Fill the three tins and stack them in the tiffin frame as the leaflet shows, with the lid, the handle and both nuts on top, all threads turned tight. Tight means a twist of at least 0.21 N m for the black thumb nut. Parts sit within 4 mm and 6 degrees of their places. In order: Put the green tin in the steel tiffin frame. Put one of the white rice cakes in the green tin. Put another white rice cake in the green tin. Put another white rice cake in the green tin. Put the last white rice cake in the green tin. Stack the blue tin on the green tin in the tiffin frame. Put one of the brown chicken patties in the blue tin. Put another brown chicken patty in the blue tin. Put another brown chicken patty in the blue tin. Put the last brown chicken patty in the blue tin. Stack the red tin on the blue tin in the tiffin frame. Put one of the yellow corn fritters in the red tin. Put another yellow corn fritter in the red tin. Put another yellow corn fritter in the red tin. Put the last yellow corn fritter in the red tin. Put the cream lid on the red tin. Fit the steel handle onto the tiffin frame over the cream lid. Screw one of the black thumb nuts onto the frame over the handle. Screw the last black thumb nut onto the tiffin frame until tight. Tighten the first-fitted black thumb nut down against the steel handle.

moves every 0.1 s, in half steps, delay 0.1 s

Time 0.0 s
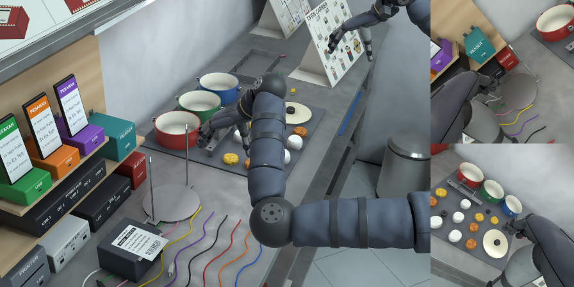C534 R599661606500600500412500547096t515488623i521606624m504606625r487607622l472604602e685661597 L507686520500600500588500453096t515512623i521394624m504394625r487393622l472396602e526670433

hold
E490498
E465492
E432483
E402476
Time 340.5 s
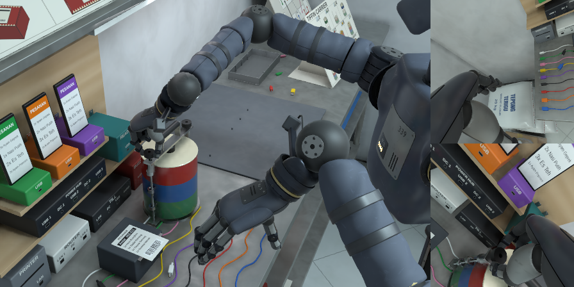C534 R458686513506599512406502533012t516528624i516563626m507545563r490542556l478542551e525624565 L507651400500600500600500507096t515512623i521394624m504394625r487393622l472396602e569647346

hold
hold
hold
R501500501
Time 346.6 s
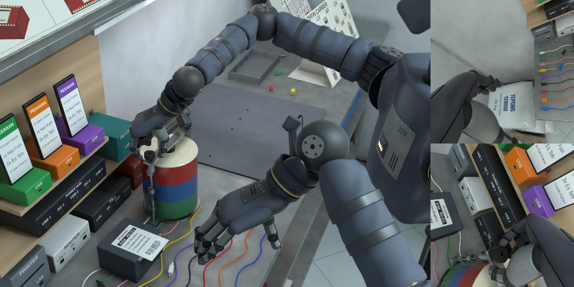C534 R459688514503599515404507472021t515522624i515573626m507544571r490540562l479539556e531627577 L506651401500600500600500507096t515512623i521394624m504394625r487393622l472396602e569647346

R497498500496416490500r500500502l500500502
R497498500494418489500m499500502r500500502
R499498501496418487500r500500502l500500502
R499500501497416489500m500499501r500500502
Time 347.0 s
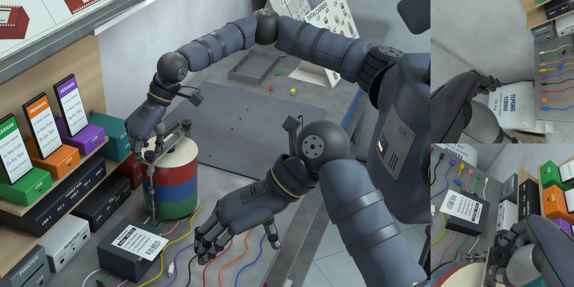C534 R459688514503599514440513421021t515522624i515572626m506544574r490540565l478539558e531633578 L506651401500600500600500507096t515512623i521394624m504394625r487393622l472396602e569647346

R499500501497412489500t500504500i500494499l501500502
R499500499499408487500
R500500497499410487500t500504500i500494500
R500502497499430490500t500504500i500496500
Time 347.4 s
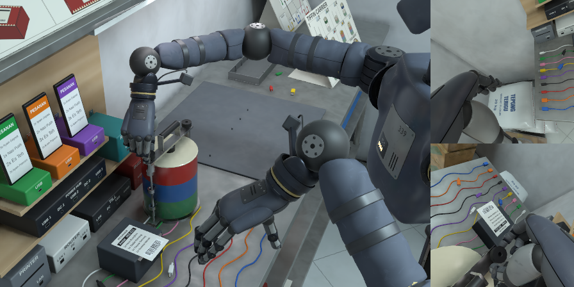C534 R459688514503599515503514401014t515526624i515567625m507543574r490540566l479539560e523639565 L506651401500600500600500507096t515512623i521394624m504394625r487393622l472396602e569647346

R501500499499456493500t500501500i500501500
R501500501500478497500t500505499i501495499m500500499r500500499l500500499
R501500501t501511497i502489497m500500497r500500497l500500497
Rt501515496i502485496
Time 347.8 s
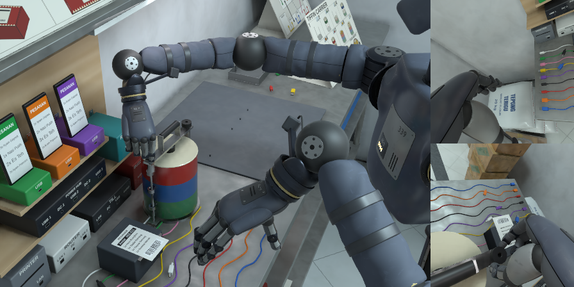C534 R459688514503599514524513404012t515527624i515565625m507543573r490540565l479539558e520640558 L506651401500600500600500507096t515512623i521394624m504394625r487393622l472396602e569647346

Rt501512497i501488497m500500497r500500497l501500497
R500498500500504500500t501506499i501494499m500500497r500500497
R501498501500518503500m500500497r500500497l501501498
R501500501501536507500m500500497r500500497l500500498
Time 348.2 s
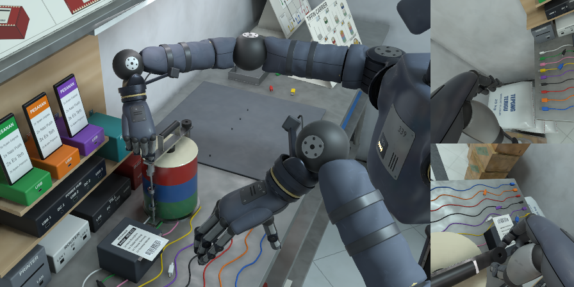C534 R459688514503599514518513403013t515527624i516565625m507543569r490540561l479540555e521640560 L506651400500600500600500507096t515512623i521394624m504394625r487393622l472396602e569647346

R501500504503564508500m500500497l500500498
R501500504503586511500e538486578
R503500503501592513500t502508498i501492498m500500497r500501498l500501498
R501500501500590514500t502510498i501489497m500501498
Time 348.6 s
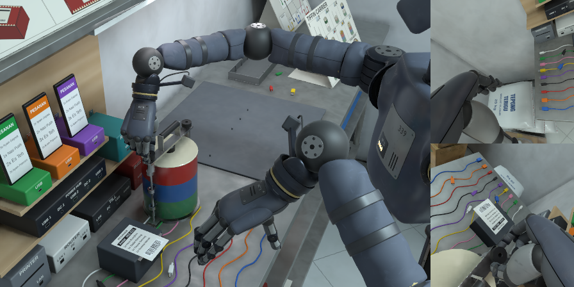C534 R459688514503599515462515409012t514527624i516566626m507543566r490540559l479540553e528637575 L506651400500600500600500507096t515512623i521394624m504394625r487393622l472396602e569646346

R501500501501586513500t502511497i501487496m500501498e525466534
R501500501503582511500t503513497i502486496r500501499l500501499
R503500500503584511500t503514496i502484495m500501499e506488506
R503500500503590514500r500501499l500501499
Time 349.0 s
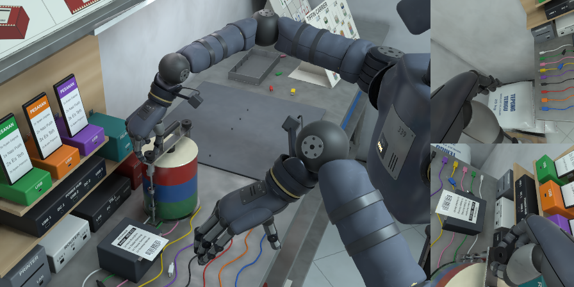C534 R459688514503599514414510450011t515529624i515566625m507545564r490541557l478541552e532632579 L506651400500600500600500507096t515512623i521394624m504394625r487393622l472396602e569647346

R503500500503594514500r499501499
R503500500504596513500
R501500499504598513500
R501500499506598514500t501511497r500501499e462496428
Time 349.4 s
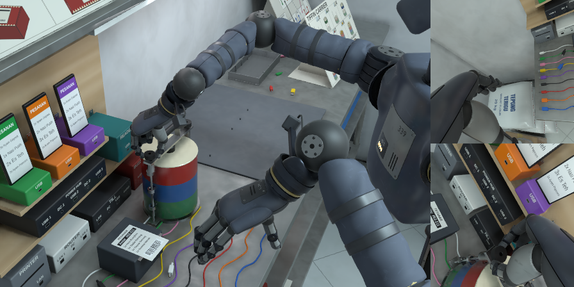C534 R459688514503599513402501519011t516530623i515566625m507545563r490542556l478542551e527631571 L506651401500600500600500507096t515512623i521394624m504394625r487393622l472396602e569647346

R500500500506598514500e462490416
R500500500506598514500
R500500500504588513500
R500500500504564510500e483502441
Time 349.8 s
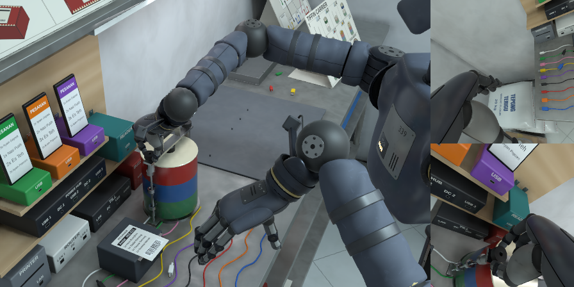C534 R459688514502599512438492578011t515530623i515566625m507545563r490543556l478542551e520632554 L506651400500600500600500507096t515512623i521394624m504394625r487393622l472396602e569647346

R501500501504530504500t501506499i502491498
R501498501501494499500t501500500i500499500
R501500501500460494500t501498500i500501500e511486534
R500500503500428492500t500497500i499502500
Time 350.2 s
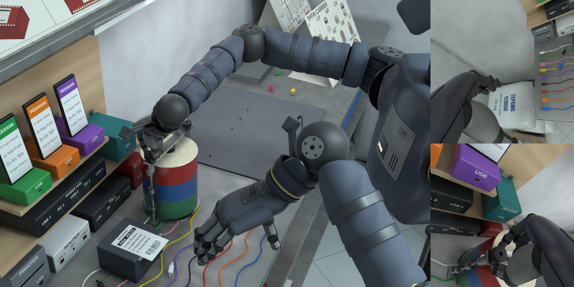C534 R459688514502599513437491577013t516528624i515567626m507545563r490543556l478542551e520630554 L506651400500600500600500507096t515512623i521394624m504394625r487393622l472396602e569647346

R500500503499410487500t500496500i500503500
R501498501497404486500i500504500e535490581
R500498500497402486500t500498500
R500500500497402486500m500499505r500500503l500498504
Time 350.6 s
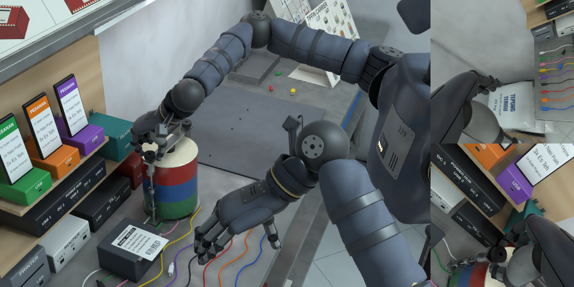C534 R459688514503599514402501518018t516525624i515571626m507545563r490543556l478542551e526628570 L506651401500600500600500507096t515512623i521394624m504394625r487393622l472396602e569647346

R500500500496404487500t499498501m500500506r500499504l500499503e532508555
R500498500496410487500t499498501m500500506r500498507l501498506
R499498501496414490500m499500505r500499504l501500503
R497500500496416490500t500499500m499499504r500500503l500500503
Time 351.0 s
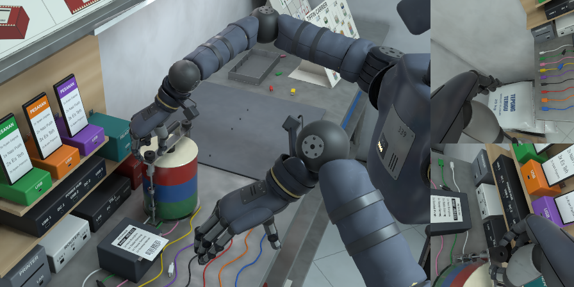C534 R459688514503599515413510452021t515522624i515572626m507544570r490541562l479540557e532631579 L506651401500600500600500507096t515512623i521394624m504394625r487393622l472396602e569647346

R497500500497418489500m500499504r500500502l500500502
R499498499496418487500m500500502r500500502
R500500500496414487500r500500502
R499500501497410489500t500505500i500493500m500500501r500499502l501499501e465520448
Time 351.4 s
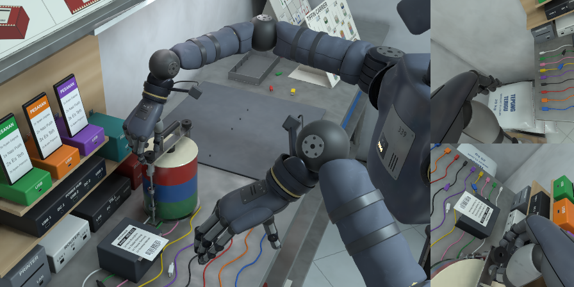C534 R459688514503599514459514410021t515522624i515572626m506544574r490541565l478540558e529637576 L506651401500600500600500507096t515512623i521394624m504394625r487393622l472396602e569647346

R499500499499406487500
R500500497497416489500i500493499
R501500499497440492500t500504500i500498499
R501498501499466496500t500499500i500498499
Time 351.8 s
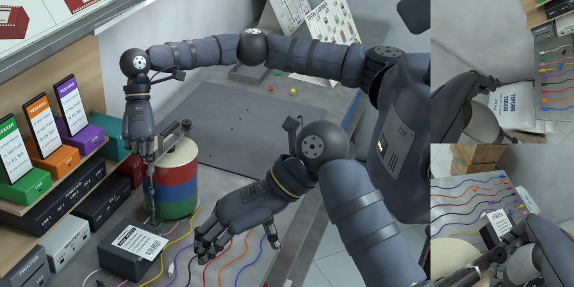C534 R459688514503599514518513402013t516526625i515566625m506543574r490540566l479539559e521639561 L506652400500600500600500507096t515512623i521394624m504394625r487393622l472396602e569647346

R501498501501486499500t500505499i501492499m500500499r500500499
Rt500511497i502486497m500500497r500500497l500500498
Rt500516496i503483495l501500497
R501500501500500500500m500500497r500500497
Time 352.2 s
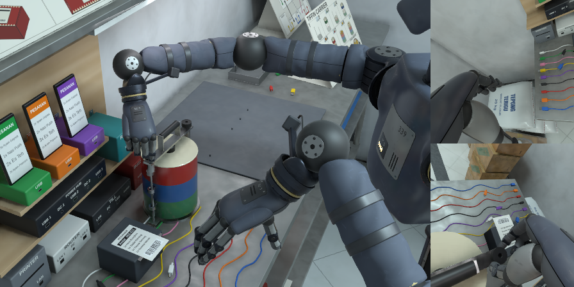C534 R459688514503599514524513404011t516527624i515564626m507543572r490540564l479539558e520639558 L506651400500600500600500507096t515512623i521394624m504394625r487393622l472396602e569647346

R501500501501508501500t501516496i503483495m500500497r500500497l501501497
R501500501501522504500m500500497r500500497
R500500503501546507500m500500497r500500497l500500498e524492555
R500500503501576510500m500500497r500500497l500500498
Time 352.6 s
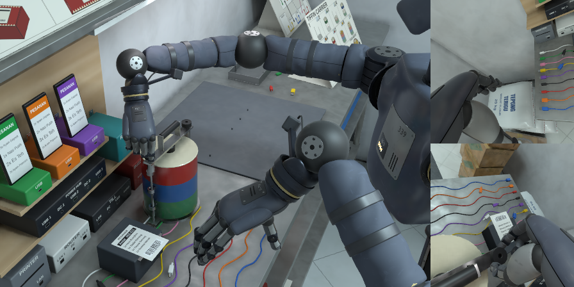C534 R459688514503599515506514401011t514527624i516564626m507544568r490540560l479539554e523639565 L506651400500600500600500507096t515512623i521394624m504394625r487393622l472396602e569646346

R500500503501590513500
R501500504503592514500m500500497r500501498l500501498e537476562
R500500503503590514500
R501500501501586513500e521466527
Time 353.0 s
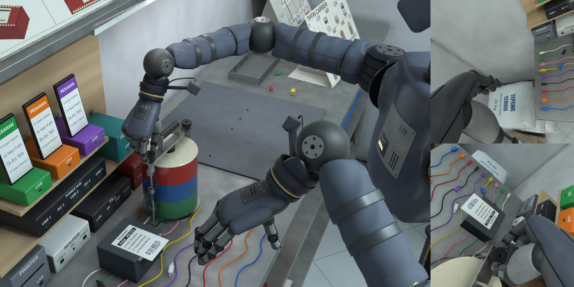C534 R459688514503599515441514420011t514528624i516564626m507544565r490540558l479540552e530634578 L506651400500600500600500507096t515512623i521394624m504394625r487393622l472396602e569646346

R503500503501582513500t504515496m500501498r500501499l500501499
R503502503501584513500
R503502503503586511500
R503502500504590513500t505515496r499501499l500501499
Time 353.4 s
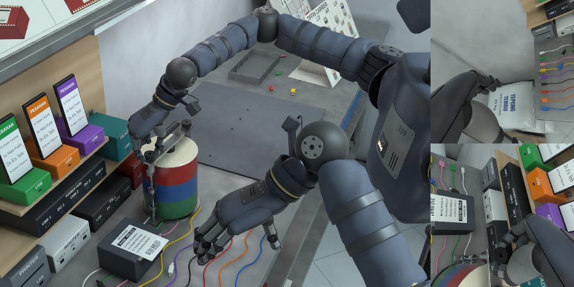C534 R459688514503599513405507470011t514529624i516565626m507545563r490541557l478541551e531629578 L506651400500600500600500507096t515512623i521394624m504394625r487393622l472396602e569646346

R503502500504596513500
R501500501503598514500
R501502501504598513500e463498426
R503502500504598513500
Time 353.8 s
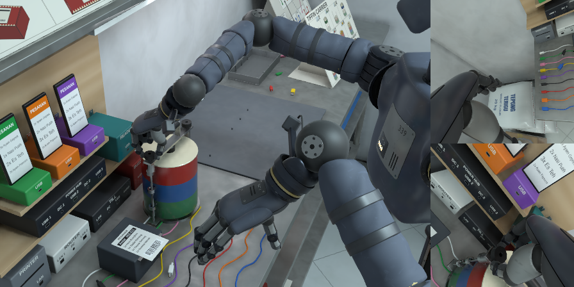C534 R459688514503599512409497541010t516529624i516565626m507545563r490542556l478542551e524628565 L506651401500600500600500507096t515512623i521394624m504394625r487393622l472396602e569646346

R503502500506598514500
R503502500506580511500e475512426
R503500500504554507500t503512497i502484495r500501500
R501500501503518503500t501505499i500493498
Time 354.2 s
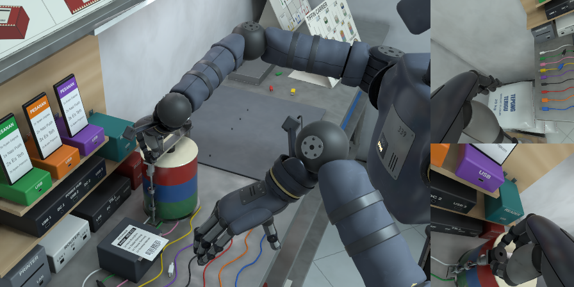C534 R459688514502599513448490585010t516530624i516565626m507545563r490542556l478542551e519630551 L506651400500600500600500507096t515512623i521394624m504394625r487393622l472396602e569646346

R501500501501484499500t500499500i499500500r500499500
R501500501499450493500t500498500i500501500r500499500
R500500503497420489500t500497500i501502500e524484569
R500500503499406487500t499496500i501503500
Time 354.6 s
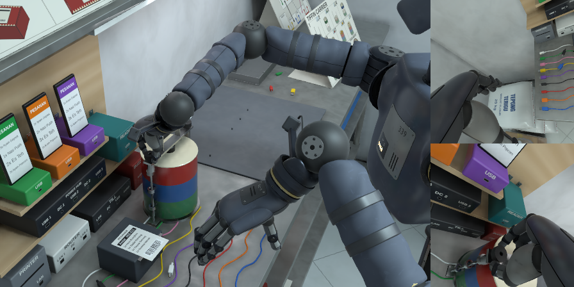C534 R459688514503599514422494563014t516527624i516568627m507545563r490542556l478542550e521629559 L506651400500600500600500507096t515512623i521394624m504394625r487393622l472396602e569647346

R501498501499402487500t499494500i500506499m500499504r500499502l500500502
R501498499496402487500i499504499m500500506r500499506l500499503e538500575
R499498499496402487500t499498500m500500506r500499505l501498506
R499498499496406487500i499499500m500500506l500499503
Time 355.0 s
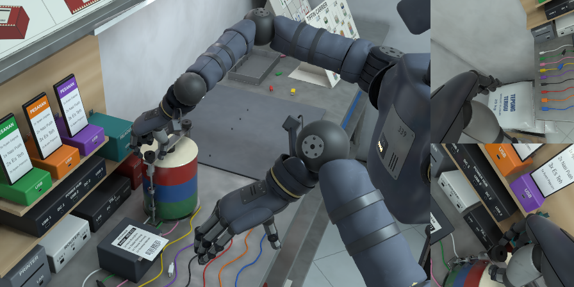C534 R459688514503599515400504494022t515522624i515573626m507544569r490540561l478541554e529629574 L506651401500600500600500507096t515512623i521394624m504394625r487393622l472396602e569647346

R499498501496412487500m500499505r500500502l501498503
R499498501496416487500r500500502l501499503e513514521
R497500500496418490500r500500502l501499503
R497498500496418490500r500500502
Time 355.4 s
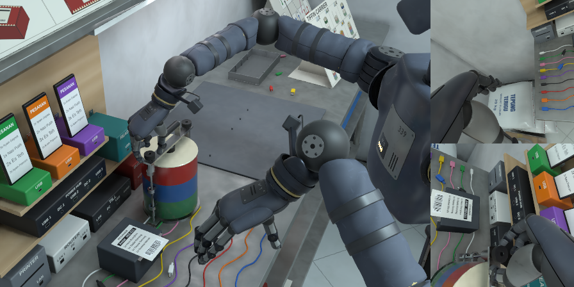C534 R459688514503599515425512435020t515522624i515572626m507543573r490540564l479539558e532632579 L506651401500600500600500507096t515512623i521394624m504394625r487393622l472396602e569647346

R500500500497416489500m499500501r500500502l500500502
R499500499497412489500t500502501i500496500r500500502l500500501
R499500499497408486500t500504501i500494500e466520441
R499500499497406486500t500504500i500494500
